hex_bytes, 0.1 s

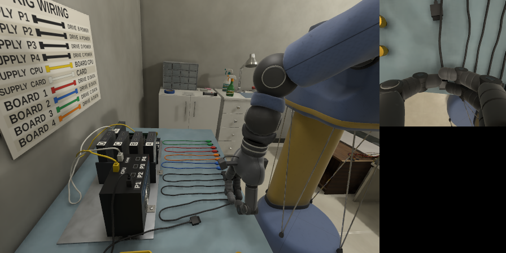R 163 393 359, -5 100 -1, -14 0 99, 0, tips 0 -13 159, 15 2 157, -15 16 163. Base. Camera 1231, 3 41 91, 100 -7 0

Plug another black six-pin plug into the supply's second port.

7E4769829800800800FFF800800800800800800800800800800800800
